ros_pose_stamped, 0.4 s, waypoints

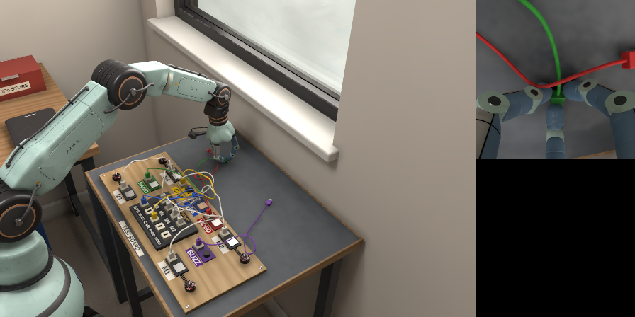R 624 -93 21, 6 -5 -100, 95 30 4, 14, tips 0 -13 146, 14 9 147, -14 7 145. Base. Camera -310 -828 934, 64 46 -61, 59 -81 0
pose: {position: {x: 0.6239, y: -0.0927, z: 0.0213}, orientation: {x: 0.592, y: 0.805, z: -0.004, w: 0.039}}
gripper: {position: 0.0140}
thumb: {thumb_x: 0.0000, thumb_y: -0.0126, thumb_z: 0.1464}
index: {index_x: 0.0145, index_y: 0.0089, index_z: 0.1465}
middle: {middle_x: -0.0136, middle_y: 0.0072, middle_z: 0.1454}
base: {forward: 0.0000, left: 0.0000, turn_left: 0.000}

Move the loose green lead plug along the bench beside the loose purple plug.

pose: {position: {x: 0.6247, y: -0.0925, z: 0.0434}, orientation: {x: 0.592, y: 0.805, z: -0.003, w: 0.039}}
gripper: {position: 0.0000}
thumb: {thumb_x: 0.0000, thumb_y: -0.0055, thumb_z: 0.1434}
index: {index_x: 0.0032, index_y: 0.0016, index_z: 0.1416}
middle: {middle_x: -0.0052, middle_y: 0.0030, middle_z: 0.1415}
